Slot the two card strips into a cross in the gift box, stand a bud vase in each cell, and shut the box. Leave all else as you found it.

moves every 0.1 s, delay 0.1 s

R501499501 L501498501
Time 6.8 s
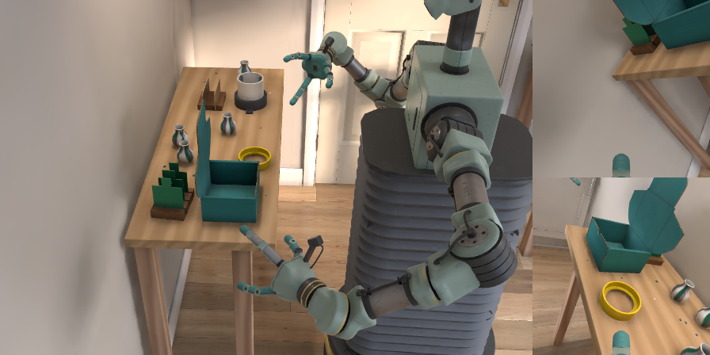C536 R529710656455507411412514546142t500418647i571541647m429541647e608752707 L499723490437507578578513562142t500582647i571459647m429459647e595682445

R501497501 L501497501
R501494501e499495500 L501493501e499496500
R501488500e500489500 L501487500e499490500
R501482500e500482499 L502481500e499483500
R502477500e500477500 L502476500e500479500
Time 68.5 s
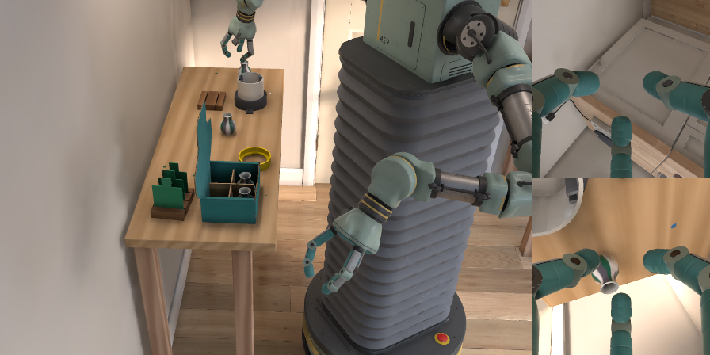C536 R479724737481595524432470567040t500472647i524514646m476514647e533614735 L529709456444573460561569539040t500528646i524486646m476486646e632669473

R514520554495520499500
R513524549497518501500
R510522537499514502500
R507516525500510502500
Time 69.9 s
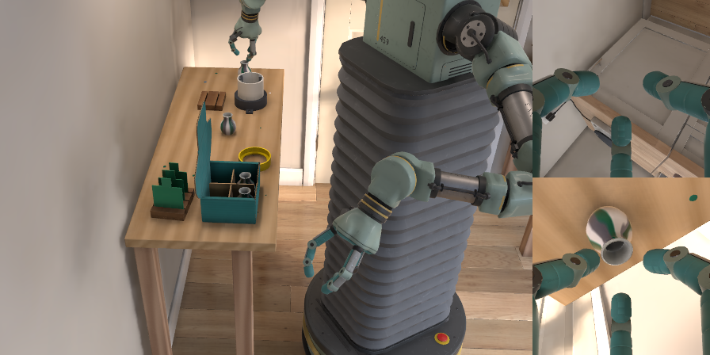C536 R484735762488597523457474586040t500472647i524514646m476514647e531621735 L529709456444573460561569539040t500528646i524486646m476486646e632669473

hold
hold
R501505500
R500511500
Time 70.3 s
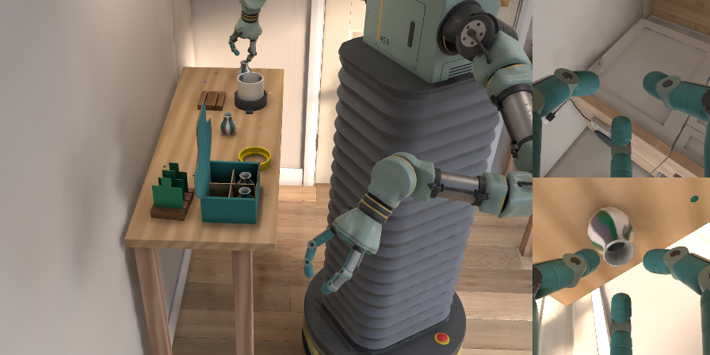C536 R484735761488597524457474586040t500472647i524514646m476514647e531621735 L529709456444573460561569539040t500528646i524486646m476486646e632669473

R500517500499501500500 L501499500
R499517502t500504500i497498500m504498500
R499516502t500505500m505497500
R499513503t500505500i497498500
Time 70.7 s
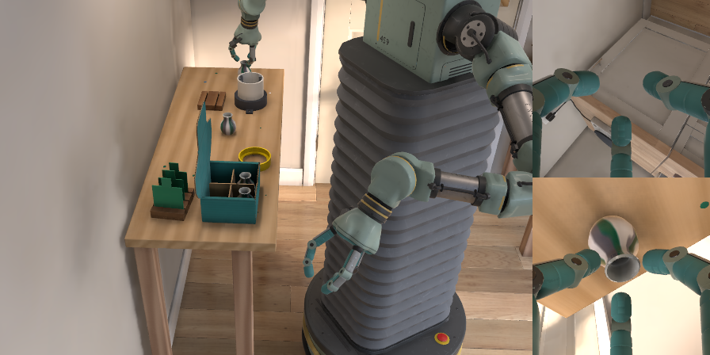C536 R484742762489597523457475587036t500474647i523514646m478513647e529626735 L529709456444573460561569539040t500528646i524486646m476486646e632669473

Rt500505500i497498500m505497500
R501502501t500505500i497498500m505497500
Rt500505500i497498500m505497500
Rt500502499i499499499m502499498
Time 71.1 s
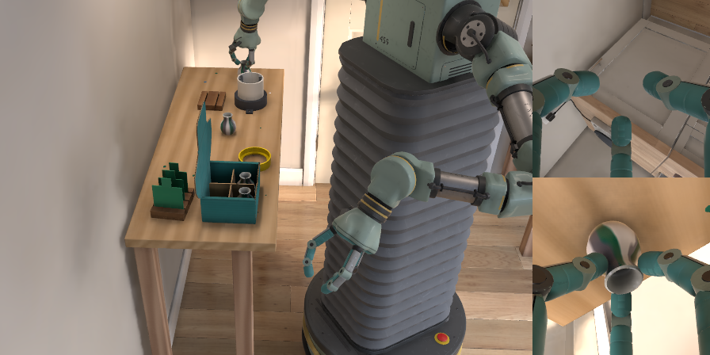C536 R483745763489597523457475587027t500480647i520512647m482510647e528630735 L529709456444573460561569539040t500528646i524486646m476486646e632669473

Rt500504497i494496497m506496496
R501497500t500507496i490494495m510494494
R500490499500499500500t500508496m510494495
R497480497500498500500t500508497
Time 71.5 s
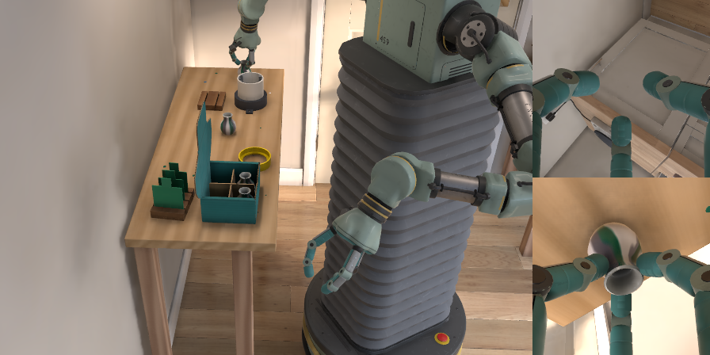C536 R483745762489597523457475587025t500480646i519511646m483510646e528630734 L529709456444573460561569539040t500528646i524486646m476486646e632669473

R489469491500496500500
R481460484500494500500
R475455476500492500500
R473453469500491500500e507482501
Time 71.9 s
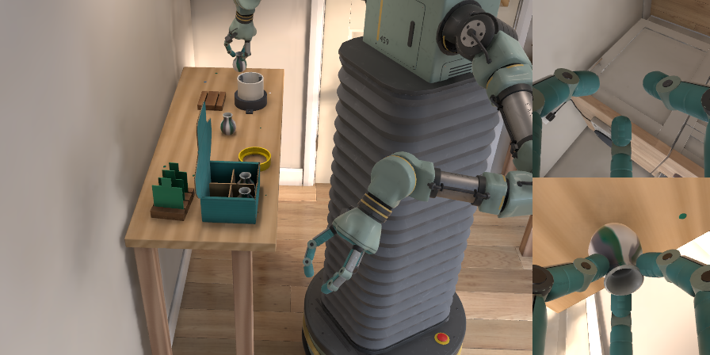C536 R478733758488597522452475584024t500481646i519511646m483510646e530624735 L529708456444573460561569539040t500528646i524486646m476486646e632669473

R473456462500490500500e507487501
R475460456500489500500
R480468450499489500500
R485474445499489500500
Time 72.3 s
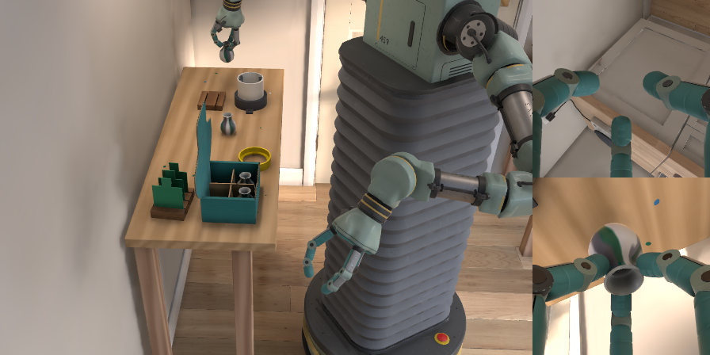C536 R468718744485597520441475577024t500481646i519511646m483510646e532618735 L529709456444573460561569539040t500528646i524486646m476486646e632669473

R491481440499489500500
R496487437500489500500
R501492436500489500500
R504496436500489500500
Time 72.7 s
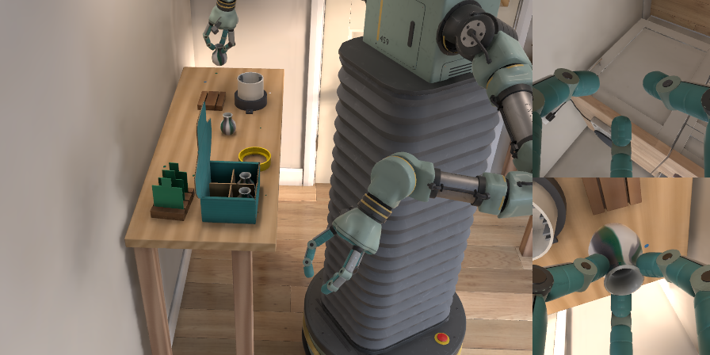C536 R464712721482597518431475568024t500481646i519511646m483510646e531617734 L529709456444573460561569539040t500528646i524486646m476486646e632669473

R507498437499489500500
R509500437499490499500
R512501437499490499500
R513502437499491500500
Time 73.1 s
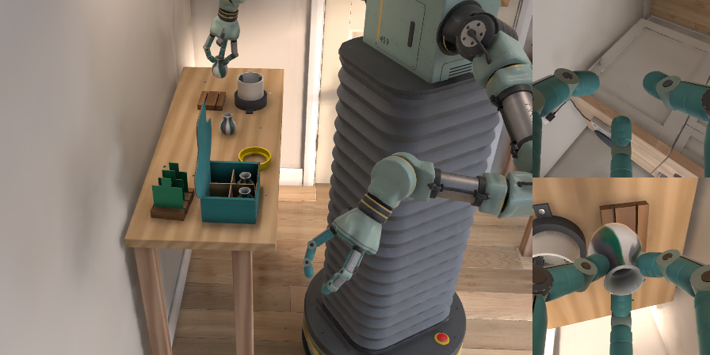C536 R467712697481597515422476558024t500481646i519511646m483510646e526624733 L529709456444573460561569539040t500528646i524486646m476486646e632669473

R513503437500491500500
R514503437500491500500
R514504437500490500500e471555472
R514503438500490500500e470551467
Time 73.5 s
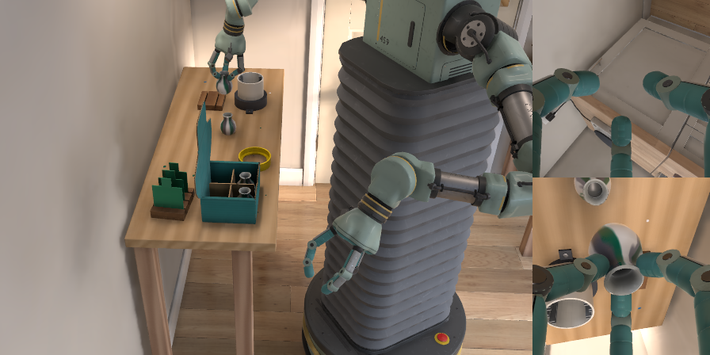C536 R472713673480597512416476548024t500481646i519511646m483510646e518642729 L529709456444573460561569539040t500528646i524486646m476486646e632669473

R513503437500490500500
R513504437500491499500
R512504438500491500500
R512504438500491500500
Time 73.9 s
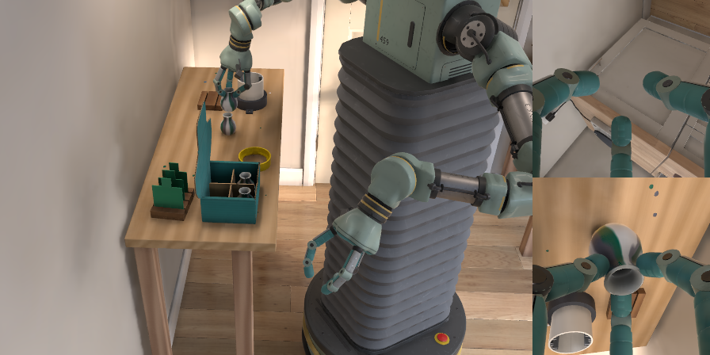C536 R476715650479597509410477538024t500481646i519511646m483510646e507660715 L529709456444573460561569539040t500528646i524486646m476486646e632669473

R511504437499490500500
R508504437499490500500e474523440
R505505437500490499500e477521438
R503505437500491499500e479513438
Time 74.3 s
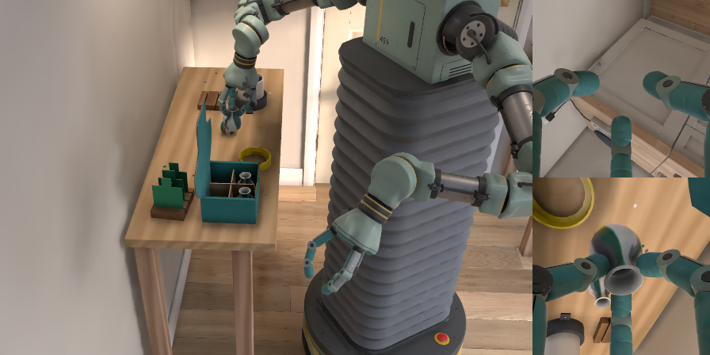C536 R480717626478597506406477526024t500481646i519511646m483510646e496670695 L529709456444573460561569539040t500528646i524486646m476486646e632669473

R499506437499491500500e482507439
R495506438499490500500t500508497i490494496e487508441
R490507442499490500500e494513444
R486507448499491500500m510495496e500516448
